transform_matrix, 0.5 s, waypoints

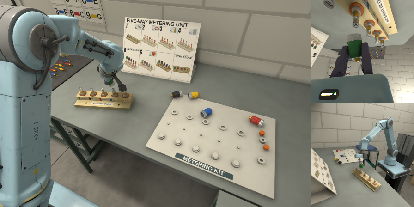R 582 162 133, 19 44 -88, -98 15 -14, 28. Base. Camera 118 -313 599, 63 33 -70, 42 -91 -5
matrix: -0.073 -0.978 0.194 0.582 -0.884 0.153 0.441 0.162 -0.461 -0.140 -0.876 0.133; gripper: 0.028
base: 0.000 0.000 0.000

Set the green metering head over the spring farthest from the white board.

matrix: -0.113 -0.984 0.140 0.535 -0.700 0.179 0.691 0.300 -0.705 -0.019 -0.709 0.129; gripper: 0.020
